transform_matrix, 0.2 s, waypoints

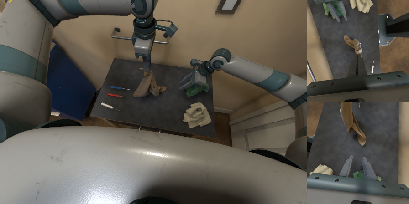R 521 -108 871, 2 42 -91, 100 -2 1, 35. L 459 88 1061, -1 1 -100, -100 3 1, 2. Base. Camera 115 8 1468, 41 6 -91, 15 -99 0
right matrix: 0.018 1.000 0.018 0.521 0.909 -0.024 0.417 -0.108 0.417 0.008 -0.909 0.871; gripper: 0.035
left matrix: -0.031 -0.999 -0.007 0.459 -1.000 0.031 0.005 0.088 -0.005 0.007 -1.000 1.061; gripper: 0.002
base: 0.000 0.000 0.000

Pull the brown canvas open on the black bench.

right matrix: 0.018 1.000 0.018 0.521 0.909 -0.024 0.416 -0.107 0.417 0.009 -0.909 0.871
left matrix: -0.031 -1.000 -0.008 0.459 -1.000 0.031 0.003 0.087 -0.003 0.008 -1.000 1.065; gripper: 0.003
